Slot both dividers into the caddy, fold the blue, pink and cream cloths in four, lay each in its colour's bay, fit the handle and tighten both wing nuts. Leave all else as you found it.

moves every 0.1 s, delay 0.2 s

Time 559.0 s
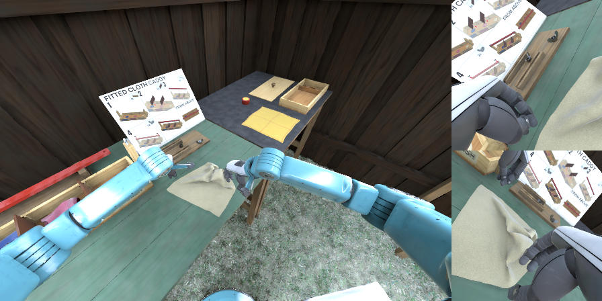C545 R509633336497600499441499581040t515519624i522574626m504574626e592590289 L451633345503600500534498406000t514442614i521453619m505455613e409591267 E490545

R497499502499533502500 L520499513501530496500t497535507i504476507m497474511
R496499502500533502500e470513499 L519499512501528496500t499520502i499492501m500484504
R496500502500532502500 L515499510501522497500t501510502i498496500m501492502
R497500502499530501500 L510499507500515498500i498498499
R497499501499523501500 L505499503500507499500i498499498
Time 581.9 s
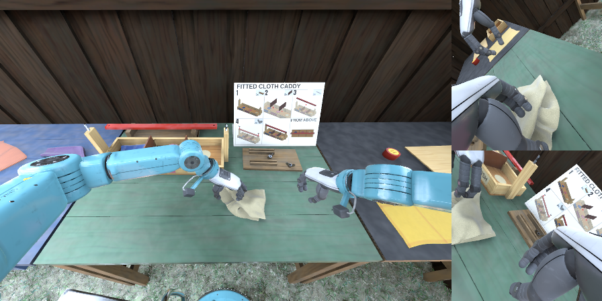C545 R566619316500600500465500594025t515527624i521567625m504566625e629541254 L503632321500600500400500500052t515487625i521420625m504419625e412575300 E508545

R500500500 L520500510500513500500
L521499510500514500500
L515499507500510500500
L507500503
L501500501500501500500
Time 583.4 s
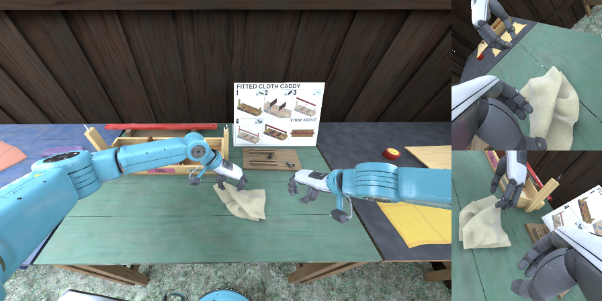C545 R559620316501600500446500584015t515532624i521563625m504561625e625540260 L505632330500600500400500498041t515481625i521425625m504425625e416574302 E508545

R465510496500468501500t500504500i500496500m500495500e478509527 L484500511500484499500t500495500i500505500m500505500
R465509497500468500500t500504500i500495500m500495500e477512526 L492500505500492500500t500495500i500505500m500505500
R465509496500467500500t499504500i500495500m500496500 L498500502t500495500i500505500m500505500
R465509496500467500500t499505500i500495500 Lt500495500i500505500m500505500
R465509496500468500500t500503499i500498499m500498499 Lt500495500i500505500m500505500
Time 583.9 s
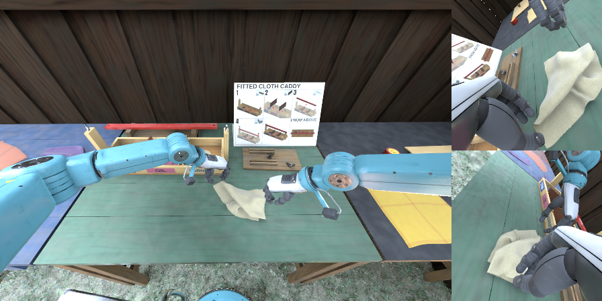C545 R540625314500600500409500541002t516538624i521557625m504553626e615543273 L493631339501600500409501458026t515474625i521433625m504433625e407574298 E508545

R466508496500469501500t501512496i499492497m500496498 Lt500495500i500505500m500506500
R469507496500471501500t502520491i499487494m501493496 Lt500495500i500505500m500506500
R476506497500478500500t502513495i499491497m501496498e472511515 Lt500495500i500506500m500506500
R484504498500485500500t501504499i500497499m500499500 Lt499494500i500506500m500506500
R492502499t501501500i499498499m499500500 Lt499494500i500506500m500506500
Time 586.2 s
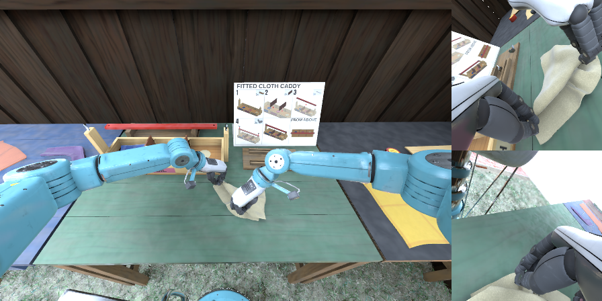C545 R515637311500600500406500465000t515542624i521552625m505550625e592560287 L493637339500600500410500457000t515458624i522449626m504450625e408576297 E508545

R500510500 L500510500
R500508500e497502501 L500508500m500502500
R500505500t501508497i499494498m500496499 Lt502487495i499510496m500505498
R499504500500501500500t502517493i499488495m500493497 L498504500t503477490i498516493m500507496
R495503498500506500500t503524488i498484492m500491495 L496504500500502501500t504474488i497517492m500508496
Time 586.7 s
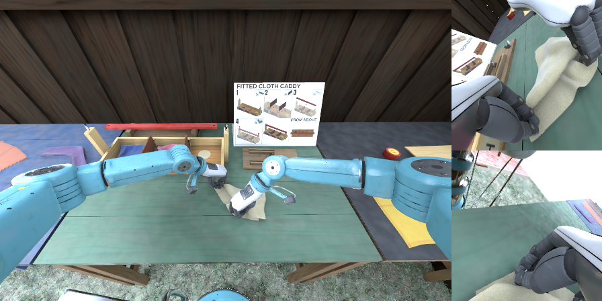C545 R515643311500600500406500465000t515542624i521552625m505550625e590564287 L493643339501600500410501457000t515458624i522449625m504451625e409579296 E508545

R489503494500513500500i498485493 L493504500500504501500
R483503491500521499500 L489504501500507501500t505477489i499517492
R479503490500526499500m502495497e492478509 L487504500499509501500
R480501490500524500500t503514493i496493497e486474511 L487504500499508501500
R483501491500519501500t503510495i496496498m501497499e488484508 L489504500500506500500t505479490
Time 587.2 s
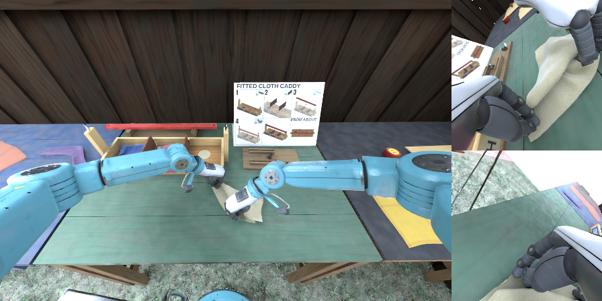C545 R509643309501600500401501488000t515554619i524543622m504544622e589562288 L490643340500600501407501464000t513453623i522451625m502453624e408578296 E508545

R484501490499517501500i496495497e497505500 L490504500500506500500
R482502489499520500500i497493496e505532491 L489504500499507501500
R478502491500525500500i499492496 L486504500499509502500
R476501493501525500500 L484504499500509501500
R475500495501522500500i497494497 L482504500500508500500
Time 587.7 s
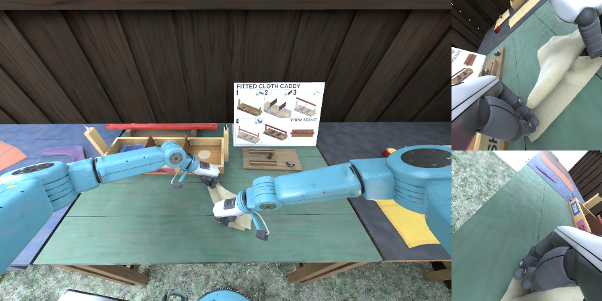C545 R499643303501600499403501525000t514555619i522544622m505540619e586560290 L486643340501600500403501476000t513453623i521450625m502453624e406576296 E508545

R474500496501517500500i496495498 L480504500500507501500i498518492e493496497
R473500497501513500500i496494497 L479504500500507501500e493495497
R473501499501511500500i498492496 L479504499499507501500
R473501499500510500500 L479503499499506501500t505478490
R473500498500509500500t505510495 L480503499500506501500
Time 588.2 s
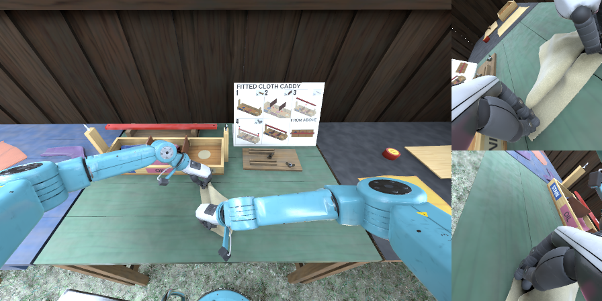C545 R487644301500600500415500553000t513556619i520544622m505539619e579578286 L478643340501600501401501489000t513453623i522451625m502453624e402575294 E508545

R473500498500509500500 L480503499500506500500m502507496
R473500498501509500500 L479503499499506500500t505478490
R473500498501509500500 L479503500499506501500
R473500498500509500500e471516490 L479503500500507501500
R473500498500509500500e471519485 L479503499500507500500t505477490i497517492
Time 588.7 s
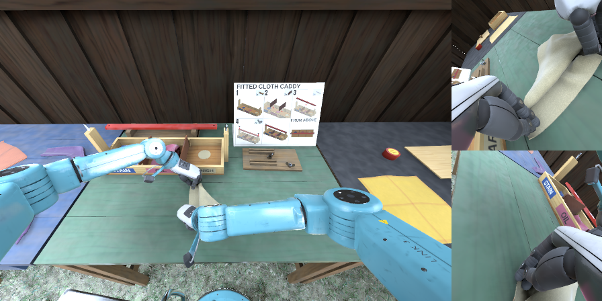C545 R471644300500600500427500568000t513555619i519543621m505538619e564584284 L467643340501600500400501501000t513453623i522452625m502453624e399574292 E508545

R476500498501508500500e473518483 L481503499499505500500
R480500499501506500500t504509495i501494497m499505502e477515484 L484503499499504501500m503508496
R488501500500504500500t503502498i502499500m499508503e486510489 L490503499500503501500
Rt501494502i501503503m498510504 Lt505478489
R499500500t499488505i499507504m499510505 L498503499
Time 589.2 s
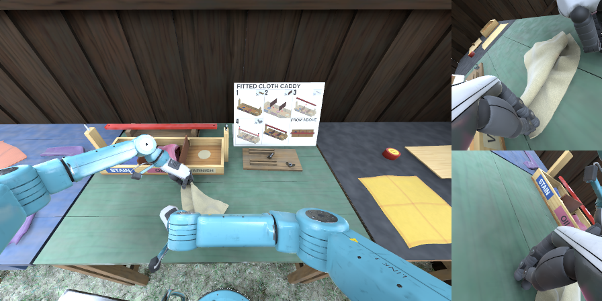C545 R460643299500600500437500577000t513556619i521543622m505539619e549593277 L459643340501600500400501510000t513452623i521452625m503452624e396573290 E508545

Rt499489505m498509505
Rt499489505i501503500
R501501501t498489504
R501495501i502502501
R501487501
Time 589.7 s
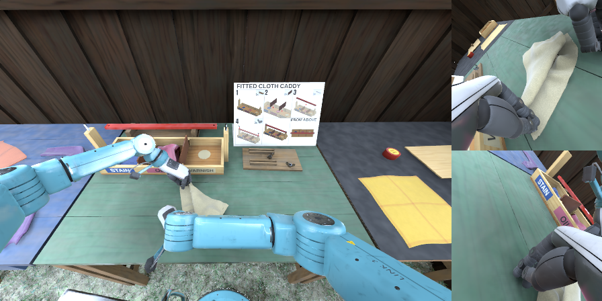C545 R458643299500600500438500578000t514555619i523548625m505541619e547593276 L458643340500600501401500511000t515453624i522451625m507453625e396573290 E508545

R505479502500498500500t497489503
R511475504500495500500i501502501m497509506
R525480510500490500500t496489503 L499497499
R538489515500485500500i501502500e546486513 L499489499
R547494518500482500500e555483512 L502479496499498500500
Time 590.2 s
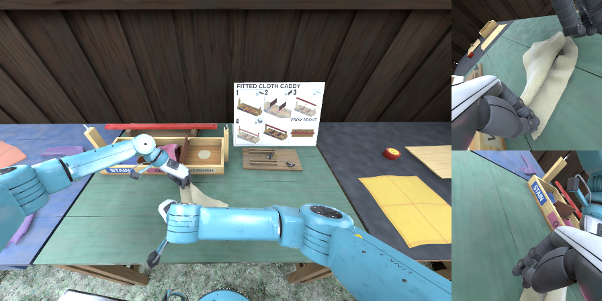C545 R462634300500600500434500575000t514554618i525549625m505541619e550591279 L458643340500600501401500511000t515453624i522451625m507453625e396573290 E508545

R550495518500482500500e555480508 L504474491499494500500
R547495517499483500500t496490504i502503501 L507479478500486501500
R541495515499484500500 L511487465500479501500t500503501i499499500m497497501
R531497511499488500500t495489504i502504500 L514492459500477500500m497497500
R520498508500492500500i501503500 L515493462500478499500
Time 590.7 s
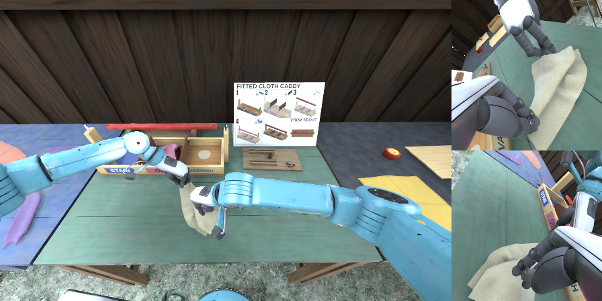C545 R486631309500600500414500551000t514554618i525548625m505540619e576582283 L460633333499600500400499497000t515453624i522450625m507453625e390568287 E508545

R510499505500496500500t495489505i501503500 L512494471500482498500t501496498i499506497m499500499
R504500502i502504500 L508496480499488498500
Ri502504500m496510506 L504498490499494499500t501499498i500504498m499500500
Rt494488505i502504500 Lt501502500i500503500m500499501
Ri502504500m496510506 L500500500500499500500t501501500m500499501
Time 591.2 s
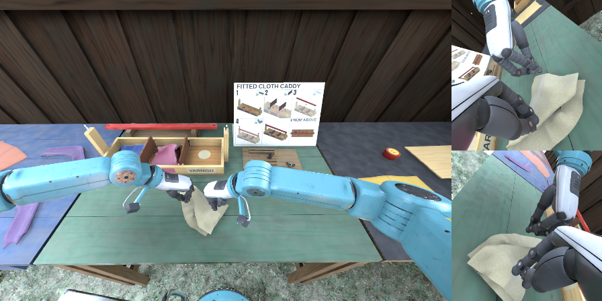C545 R494630312500600500409500542000t514554619i526549625m504541620e586577283 L466630317500600500406500466000t514453623i522448626m504451625e381565278 E508545

Rt494487505i502504500 Lt501501500
Ri502504500m496511506 Lt501502500i500502499m499498501
Ri502504499 Lt500503500i500501500
Lt500502500
Ri501503499 Lt501500499m500499500
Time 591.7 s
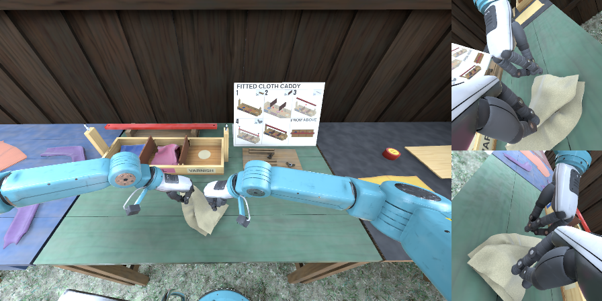C545 R494630312500600500409500542000t515553621i527550626m504542621e586577283 L466630317500600500406500465000t514455623i522450626m503451625e381565277 E508545

Rt494493502i500500499m498505502 Lt501498499
Ri498498499 Lm500501500
R499502500i497497500 L500502500m500501500
R498508499i497498500 L499509500
R497515497i497498500 L499517500m501501499
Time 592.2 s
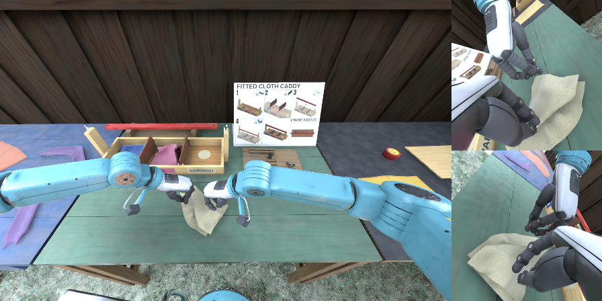C545 R494630312500600500409500542000t511546623i527551624m501551626e586578283 L466630317500600500406500465000t513457622i522450626m503449626e381565277 E508545

R497520497 L499522500e504505503
R497521497 L499524500e504506503
R498518498i499499500 L499519501
R499514499t499504498i498496499m500494499 L499515500
R499511500t501514494i498490496m501491497 L500511500
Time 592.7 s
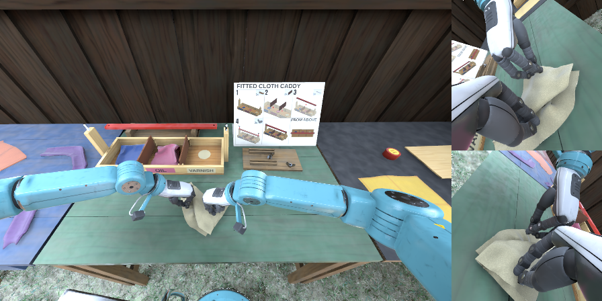C545 R492638311500600500409500542000t511545624i524550624m501552626e584582281 L465639317500600500406500465000t513457622i522450626m503449625e382567278 E508545

R500509500t503521489i497485493m502489495 L500509499t502497500i500502499m500505499
R500505500t503520490i497487494m502490495 Lt503487497i499509496m501507498
R502504500500499499500t504519491m502490495 Lt504477491i498515493m501509496
R508504504499496499500 L498505500499500501500t505474489i497515492m501508496
R514504509499493500500m503489495
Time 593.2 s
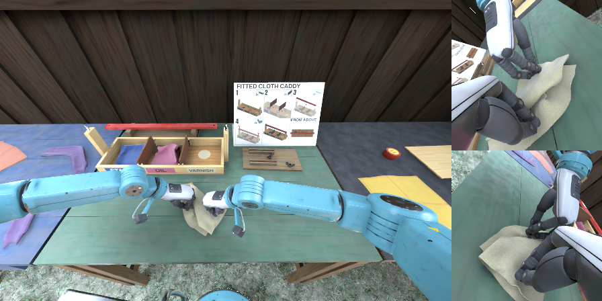C545 R492642311500600501409499542000t510548622i518545623m501550626e583584281 L465643318501600501406501465000t513456623i523453624m504453625e383570278 E508545

R520505512499492500500t507520491 Li501516492
R522505513499491499500m503488494
R523505513500490499500 Lt506477490m503509496
R523505513499490499500t508520490 Lt506477490i498516492
R523505514499491499500i502489494
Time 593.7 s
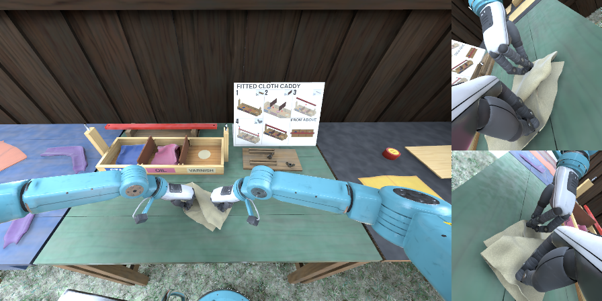C545 R499642315500600500404499529000t509549622i518545623m501550626e587579282 L466643318500600501406501465000t512453623i521453624m502452624e383570279 E508545

R523505514499491499500 L498505498
R524505513499491499500e505494500
R523504513499491499500i500489495
R521504512500491499500t507519491
R518504510500492500500
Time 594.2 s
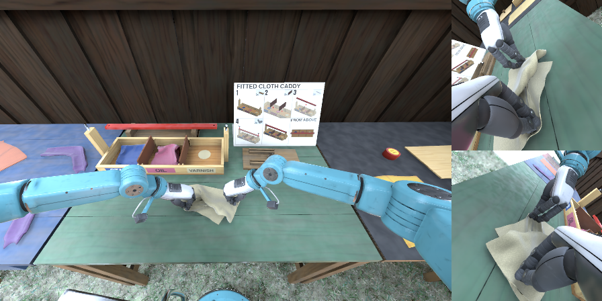C545 R510642322500600500401500512000t511549622i519545623m501550626e590576283 L465643318500600501406501465000t514452623i522452625m507451625e383570278 E508545

R511504506t506519491
hold
R502502501499500499500
L498505498
hold
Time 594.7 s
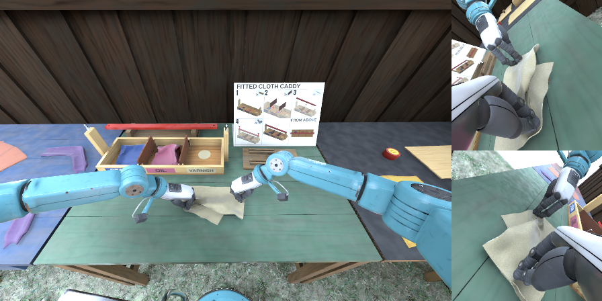C545 R515643325499600501400499503000t512550622i522544623m502549626e591576282 L465643318500600501406501465000t514452623i522452625m507451625e383570278 E508545

hold
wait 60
R501494500 L498496498
R501485500500501500500t505518491i498491495 L498486498499499500500i496516492
R500477499500506500500t504507496i499498498m502496497 L500477500500492499500t503489495i498508496m498503497
R499476496499513501500t503486502i501515502m502512500 L502477500499483499500t501512500i499490500m498489499
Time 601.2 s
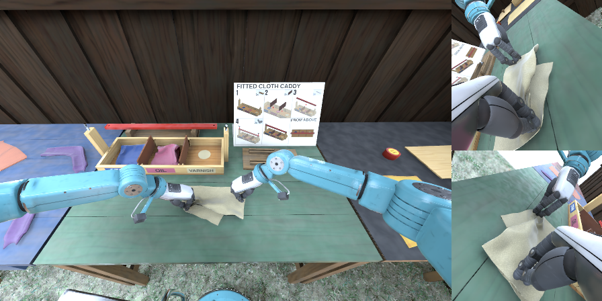C545 R515641325500600500400500503000t512550622i522544623m502549626e591575282 L465641317500600500406500465000t514452623i522452625m507450626e383569278 E508545

R498484493498522502500t504473503i501524503m501522500 L502486500499474498500t501526501i499477501m499480500
R498494491497529502500t503473503i501528504m501521500 L503495500499467498500t502525502i500479501m499480500
R498499489497532503500t503475503i501520503m501515500 L504498500499464497500t501521501i499482500m499485500
R498500488497532504500t500489500i500510500 L504498501500464497500
R497500489497532504500 L503499501500464497500
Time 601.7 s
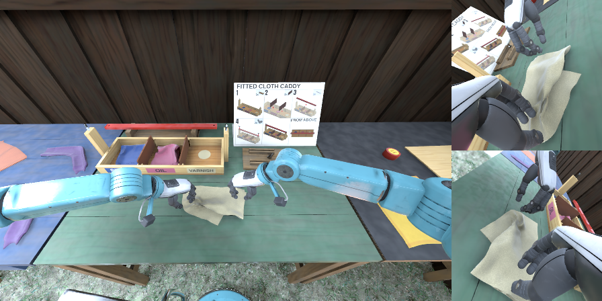C545 R515633322498600498405499532021t514530624i522565626m503568626e598571280 L466634317502600499424501435022t515471624i522434626m505433626e381569274 E508545

R497499490497533503500t500498500i499502499 L503499500499464497500
R498499490498534503500 L503499500499464497500m500499500
R498499490498533503500 L504499500500464497500e525529506
R497500490498533503500e488523491 L504499499499464497500e530529507
R497500490498533503500 L504499500499464498500e533530506
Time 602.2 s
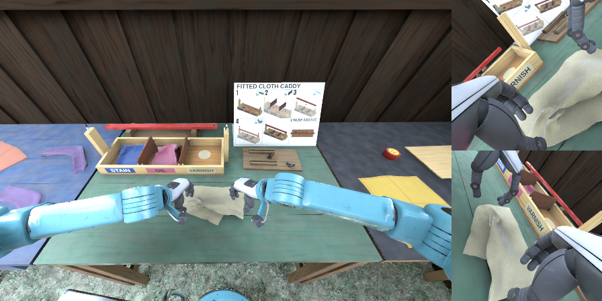C545 R513632316489599497445497584040t514519624i521574625m504575626e601581272 L468633318509600502487503401040t515481624i521426625m504426625e387583273 E508545

R497499489498531502500 L504500500499465498500e537528505
R498500490498529502500 L504501498499468498500e536525505
R498500492498523502500 L503500499499474499500e530518504
R498501494498515501500 L502500500499482500500
R499500497499507500500 L501500500499491500500
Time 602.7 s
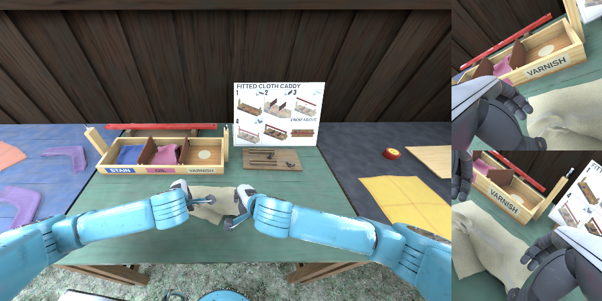C545 R512632310483599501498499600040t514519624i521574625m504575626e593592268 L469632317512599508548501412040t515481624i521426625m504425625e404597275 E508545

hold
hold
R500500500500500500500
R500502500 L501502500
R500508500 L501508500
R500515500 L500515500
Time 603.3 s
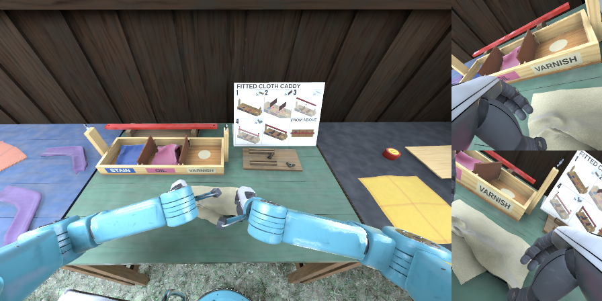C545 R511632309483598502508500600040t514519624i521574625m504575626e589595268 L470632317511599508558500419040t515481624i521426625m504425625e410600276 E508545

R500520500 L500520500
R500522500 L499522500
R500519500 L500518499
R500513500 L500512499
R500507500 L500506500
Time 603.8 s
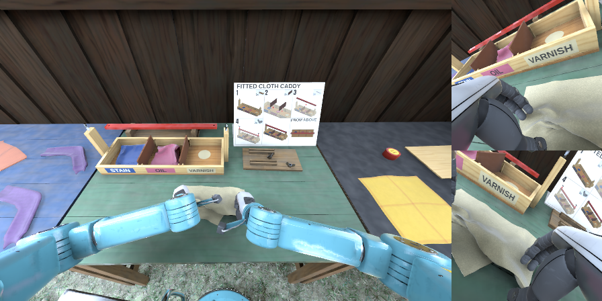C545 R511641309483598501508500600040t514519624i521574625m504575626e589597265 L470641317511599508558500419040t515481624i521426625m504425625e409601273 E508545

hold
L500504500
Rt501503500i500498500m500499501 Lt500497500i500502500m500502501
Rt501506500i500495500m500496501 Lt500495500i500504500m500503501
Lm500504501
Rt500505500i500495500 Lt500496500i500504500
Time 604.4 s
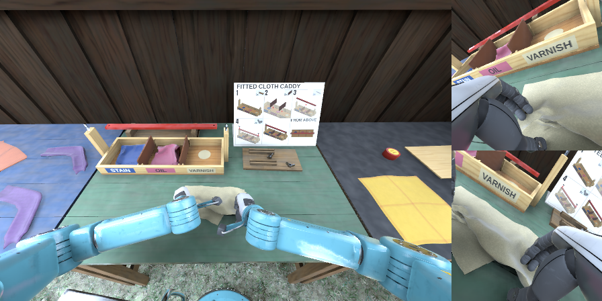C545 R511642310483598503508499600040t514519624i521574625m504573624e589598264 L470643318511599509558501419040t515481624i521426625m504426624e409602273 E508545

Rt500504500i500495500m500497501 Lt500496500i500504500m500504500
Rt500504500i500495500m500497501
Rt500504500i500495500m500497501 Lt499496500i500504500m500503501
Rt500504500i500495500m500497501 Li500504500m500503501
Rt500504500i500495500m500497501 Lt500496500m500503501
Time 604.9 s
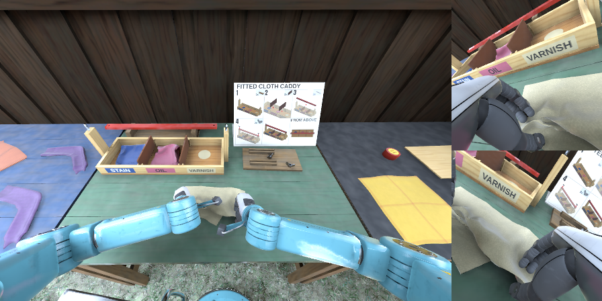C545 R511642310483598503508499600025t515527624i521566625m504568624e589598264 L470643318511599509558501419028t516475624i521432625m504432624e409602272 E508545

Rt500504500i500495500m500497501 Lt500496500i500504500m500503501
Rt500504500i500495500m500497501 Lt500496500i500504500m500503501
Rt499504500i500495500 Lt500496500i500504500m500503501
Rt499504500i500495500m500498501 Lt500496500i500504500m500503501
Rt500505500i500495500m500498502 Lt500496500i500504500m500503501
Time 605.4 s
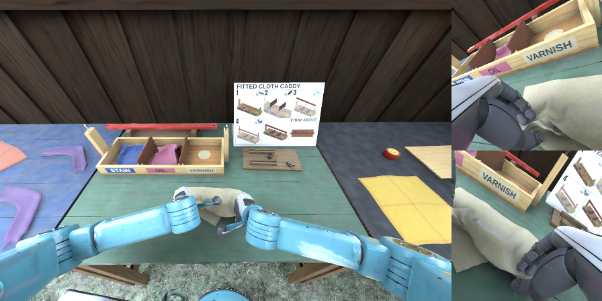C545 R511642310483598503508499600013t516533624i521559625m504562624e589598264 L470643318511599509558501419018t515470624i521438625m504437624e409602272 E508545

Rt500505500i500494500 Lt499496500i500504500m500503501
Rt500505500i500494500m500498502 Lt499496500i500504500m500503501
Rt500506499i500493498m500503501 Lt499495500i500504500m500503501
Rt500508499 Lt500495500i500505500m500503501
Rt501507498m500500501 Lt500495500i500505500m500503501
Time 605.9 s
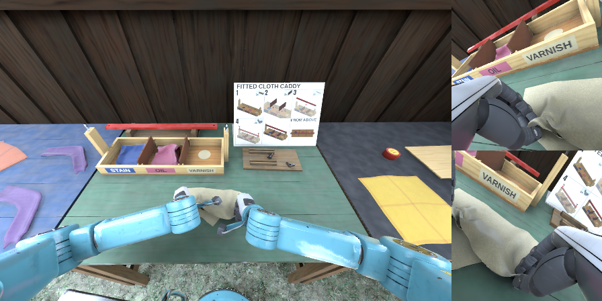C545 R511642310483598502508499600003t515537625i521553626m504558624e589598264 L470643318511599509558500419007t515465625i521444625m505443624e409602272 E508545

Rt501512496i499492497m500498500 Lt500494500i500505500m500504501
Rt502516494i498489496m500496500 L500504499t500498499i500506498m500499500
Lt500492498i499505499m500501500
Lt501487496i499508497m500503499
Rt502517494i499489495 Lt501482494i499510496m500505498
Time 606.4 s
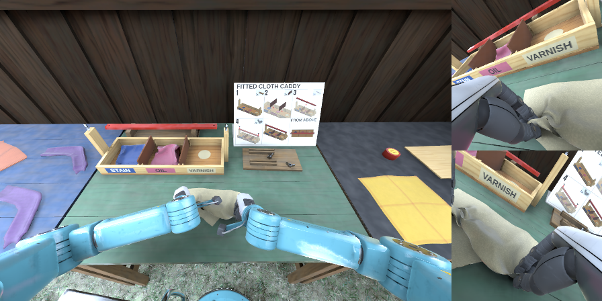C545 R511643310483598502508499600002t515538625i522552626m505558624e589598264 L470642318511599509558500419001t515463626i522448626m505447625e409602273 E508545

Lt501482494i499511496
hold
Ri498488496
hold
hold
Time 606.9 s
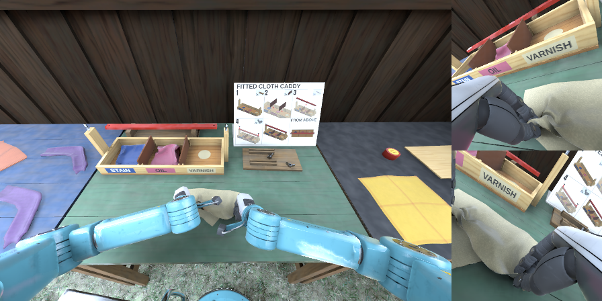C545 R511643310482598502508499600000t515539625i523552626m505556624e589598264 L470642318511599508558500419000t515462625i522449626m504447625e409602272 E508545

hold
Rm500498500
hold
hold
hold
R501503499
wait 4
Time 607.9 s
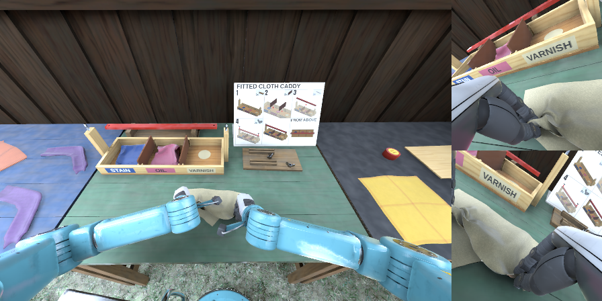C545 R511643310482598502508499600000t514539625i522551626m505556623e589598264 L470642318511599508558500419000t515462625i522449626m504447625e409602272 E508545

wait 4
R501500499499501499500 L500501499500507500500
R501496499499502499500 L499497499500514500500
R501490500500503500500 L499491500500523500500e474481504
R500485501500504500500e498496506 L499486501500530499500e467472505
R501484500500504499500e496495508 L498483501500534499500
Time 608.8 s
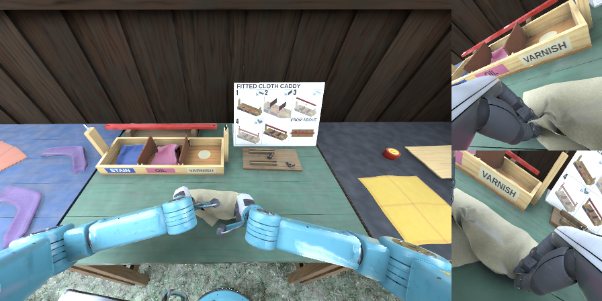C545 R512642309483599501510500600000t514539625i522551626m505556624e588598264 L470642317512599507550500413000t515462625i522449626m504447625e406600272 E508545

R501482500500504499500 L498481501500534499500
R502475502500504500500 L498474502500530498500
R503466504500503501500 L498465504500524497500
R504458508500500502500 L497457507499514496500
R506455512500498503500e506482515 L497454510499504496500
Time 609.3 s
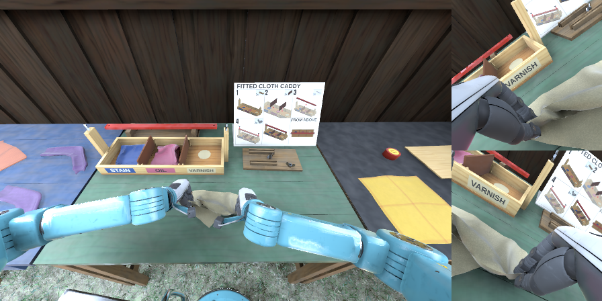C545 R512634309484599503516500599000t513540625i522551626m504556624e587596267 L469634318515599500500500400000t515462625i522449626m504447625e389584274 E508545

R506461517500497503500e507480515 L499460513499498497500
R506470523500496501500 L501470517499496498500
R506479530500495500500 L502479522500495499500
R506485534500495500500 L502485526500494500500
R505491534500495501500 L503491527500495500500
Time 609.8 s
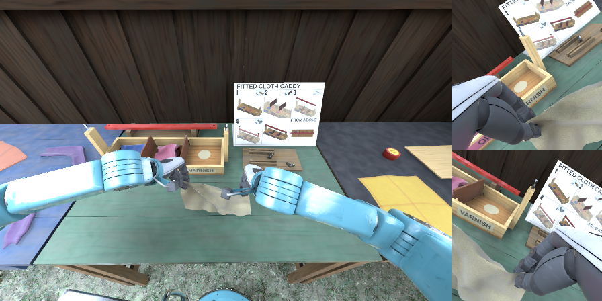C545 R515612317480598503513500599000t513540625i522551626m504556624e589588275 L469612324520598497486500401000t515462625i522449626m504447625e385574278 E508545

R505497534501496501500 L504497527500496500500e512500514
R505503537501496500500 L505503529500496500500e514502514
R504506541500495500500 L507507533501495500500e517505514
R503508535500496500500 L506508528501496500500
R503506525501498500500 L504506519500497500500
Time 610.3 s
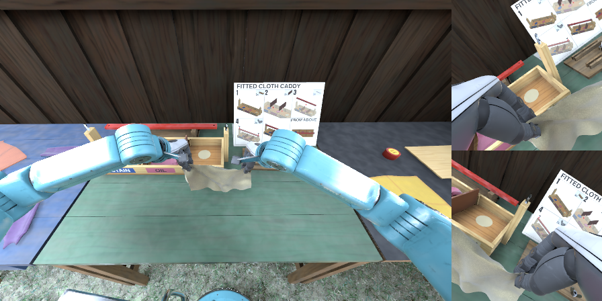C545 R517608333479598501506500600000t513540625i522551626m504556624e589582279 L470607336521598498494499400000t515462625i522449626m504447625e392574286 E508545

R501504512 L502503510
hold
L500500500501500500500
hold
hold
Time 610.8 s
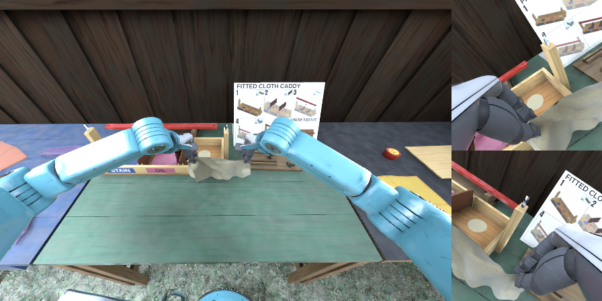C545 R519610347480598500501500600000t513540625i522551626m504556624e587580281 L472610347521598499500500400000t515462625i522449626m504447625e397576290 E508545

hold
hold
hold
hold
hold
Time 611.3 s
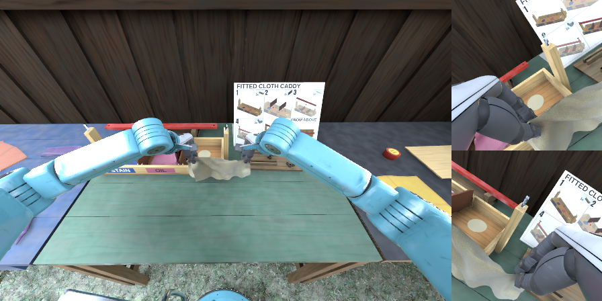C545 R519610347480598500501500600000t513540625i522551626m504556624e587580281 L472610347521598500500500400000t515462625i522449626m504447625e397576289 E508545

hold
hold
hold
hold
hold
